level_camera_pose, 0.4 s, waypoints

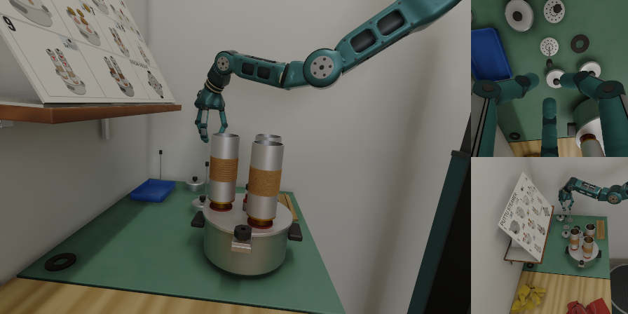R -81 123 795, 0 100 0, 74 0 -67, 30, tips 0 -23 153, 20 12 152, -20 12 152. Base. Camera 341, 2 22 97, 100 -7 0
R480531449500600500574500433030t500500500i500500500m500500500 B500500500

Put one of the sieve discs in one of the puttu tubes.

R480543449500600500574500433029t500499500
